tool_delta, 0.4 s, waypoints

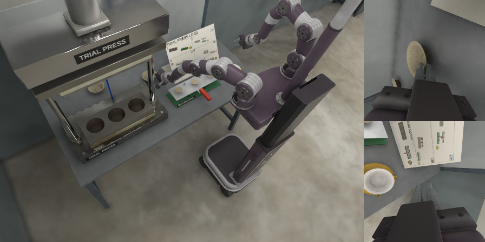R 454 1146 1340, -40 71 58, -41 -70 59, 16. L -103 1361 1174, -57 67 47, 52 74 -42, 7. Base. Camera 2209, 6 85 52, 100 -7 0

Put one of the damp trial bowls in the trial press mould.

R500500500 L500482484511500500493 B500500500
